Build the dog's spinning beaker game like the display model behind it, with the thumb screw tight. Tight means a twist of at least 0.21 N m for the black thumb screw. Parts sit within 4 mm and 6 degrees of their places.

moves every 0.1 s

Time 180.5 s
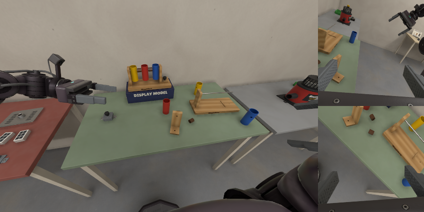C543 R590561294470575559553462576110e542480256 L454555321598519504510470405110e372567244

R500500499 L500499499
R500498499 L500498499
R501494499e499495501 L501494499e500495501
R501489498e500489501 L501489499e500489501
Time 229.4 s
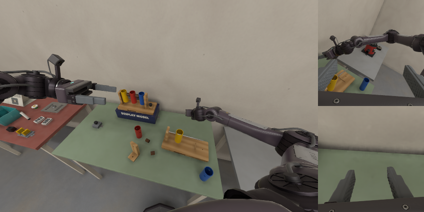C543 R554649390502569572600500498053e606580284 L454555321598519504510470405110e372567243

R450493477494481499500
R450494477494481499500
R449495477494480499500
R449497476494480499500
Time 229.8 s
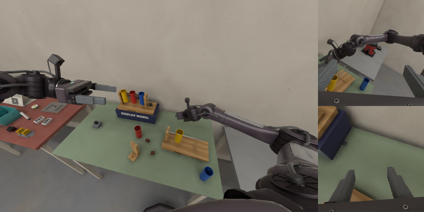C543 R531647380482575563596499527053e603582287 L454555321598519504510470405110e372567243

R450498476494480498500
R451499475495480498500
R452503475495480497500
R452507475495481497500
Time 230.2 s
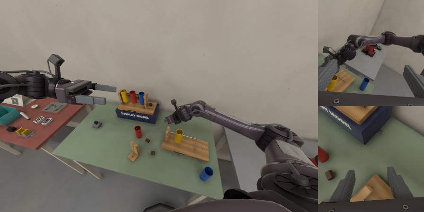C543 R510647370468581549583499555053e595585293 L454555321598519504510470405110e372567243

R454514477495482497500
R457521478496482496500
R462529480497484496500
R467535483497487497500
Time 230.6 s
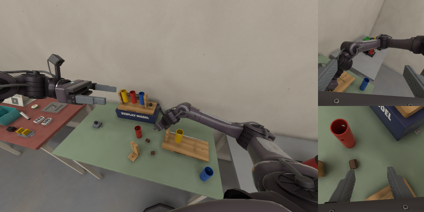C543 R491656361462586534566499575053e583591299 L454555321598519504510470405110e372567243

R474541486498489498500
R480544488499491498500
R486543491499494499500
R490538494499496499500
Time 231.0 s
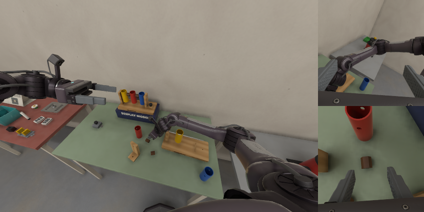C543 R481675356460588526555500584053e573598300 L455555321598519504510470405110e372567243

R495527496500497499500
R498516497
R500507498
hold
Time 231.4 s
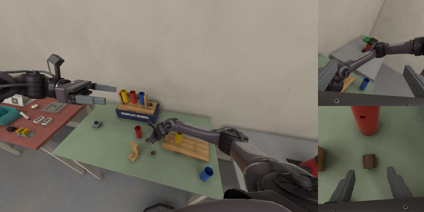C543 R479684355460588525552499585053e570600300 L455555321598519504510470405110e372567243

hold
hold
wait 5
R499503500
R497508501499500500490
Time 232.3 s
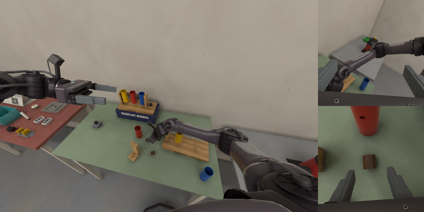C543 R479685355460588525553499585053e569600300 L454555321598519504510470405110e372567243

R493515502
R490520504
R490521504
R492518504
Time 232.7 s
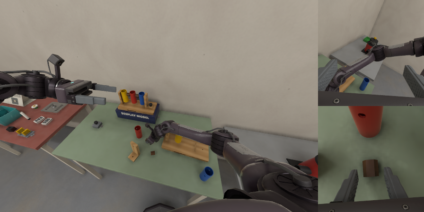C543 R475693357460589524552500585043e561603300 L455555321598519504510470405110e372567243

R495512503
R497508501
R499503500
hold
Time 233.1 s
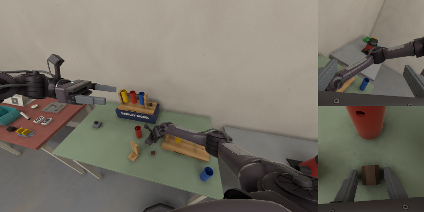C543 R473697358460588524552500585043e557604300 L455555321598519504510470405110e372567243

hold
R502499499500500500479
hold
hold
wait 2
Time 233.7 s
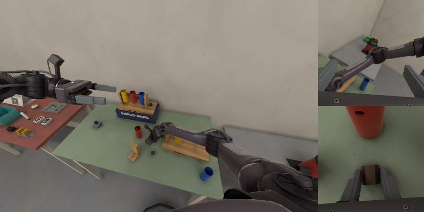C543 R473697358460588524552500585030e557604300 L454555321598519504510470405110e372567243

hold
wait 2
R501493499500500501490
R501486497
R503476489
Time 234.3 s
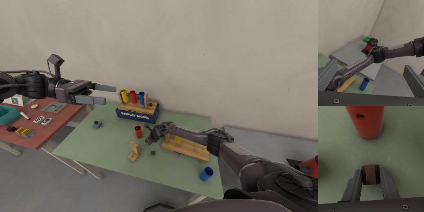C543 R473695358460588524553501585028e559603300 L455555321598519504510470405110e372567243

R505469479
R509470469
R514474463
R527479465500499500500
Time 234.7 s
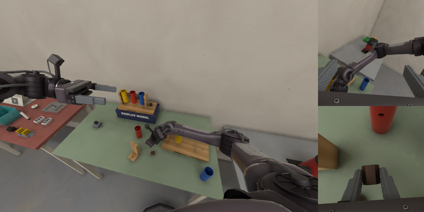C543 R477682346460588525553500585028e573601298 L455555321598519504510470405110e372567243

R539483471500497500500
R547487477500497500500
R550490482500497500500
R552492486499496500500
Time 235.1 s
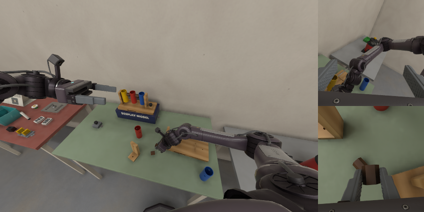C543 R496676335459588523549500587028e592593291 L454555321598519504510470405110e372567243

R552493488499496500500
R552494489500496500500
R553495489500497500500
R553494489500497500500
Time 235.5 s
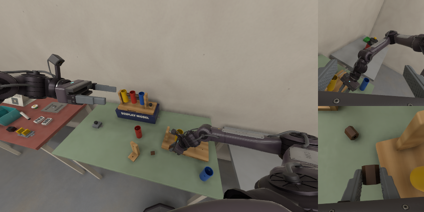C543 R519673330458588520544500590028e608580282 L454555321598519504510470405110e372567243

R552494490500496500500
R552494490500496500500
R552494489500497500500
R553494489500497500500
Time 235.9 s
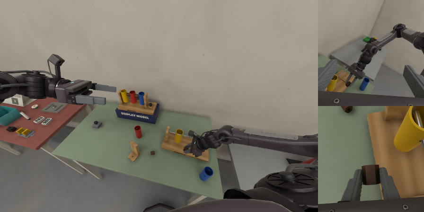C543 R542670326457588518539500592028e616564272 L454555321598519504510470405110e372567243

R553494489500496500500
R553494492500496500500
R552494496500497500500
R549495504500497500500
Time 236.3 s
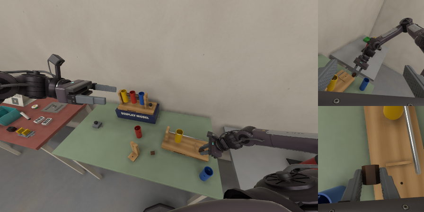C543 R565668323456588516534500594028e619550266 L454555321598519504510470405110e372567244

R544494514500497500500
R531495525500497500500
R516497531
R505499526
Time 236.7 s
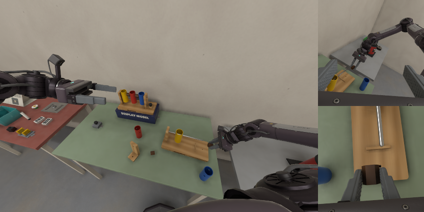C543 R579666333454588514531501595028e619552267 L454555321598519504510470405110e371567244

R499499517500500499500
R498498507
R499498501
hold
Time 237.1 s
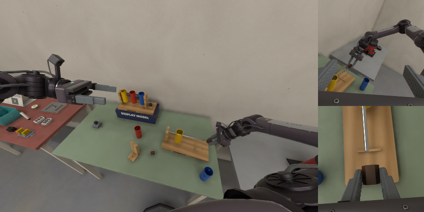C543 R579666338455588514530501595028e618556269 L454555321598519504510470405110e372567243

hold
hold
hold
R498499499
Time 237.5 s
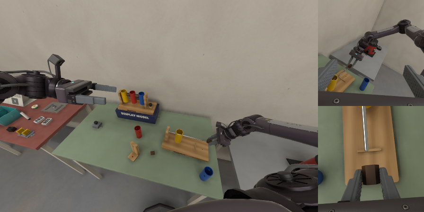C543 R579666338455588514531501595028e618556269 L454555321598519504510470405110e372567243

hold
R498499498
hold
hold
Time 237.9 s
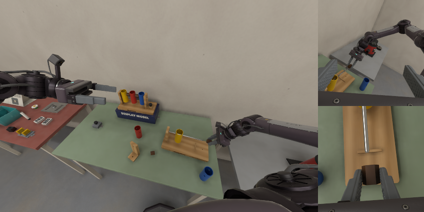C543 R579666338455588514531500595028e618556269 L454555321598519504510470405110e372567243

hold
R494499499
R488499499
R483499501
R481499503
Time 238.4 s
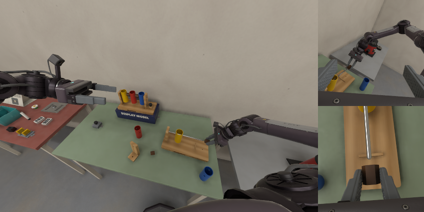C543 R576666338455588514531501595028e618557270 L454555321598519504510470405110e372567243

R480499504
R480499505
R476498507
R471498508
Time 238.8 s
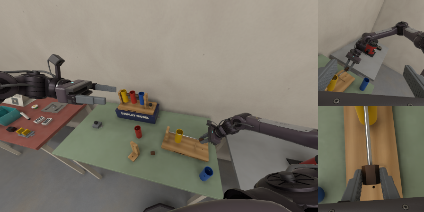C543 R566666341455588514531501595028e617561272 L454555321598519504510470405110e372567243

R465499509
R460499511
R458498512
R460499511
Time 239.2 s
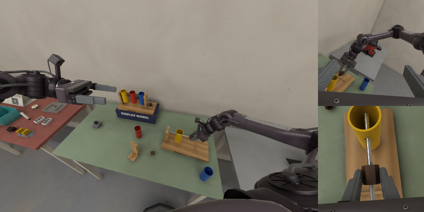C543 R551666346455588514530501595028e613570278 L454555321598519504510470405110e372567243

R468499508
R476499506
R482499504
R483499504
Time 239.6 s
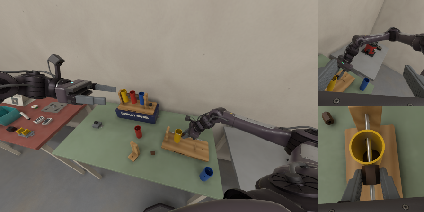C543 R538666350455588514531500595028e608576283 L454555321598519504510470405110e372567243

R483499504
R483499504
R485499504
R488499502
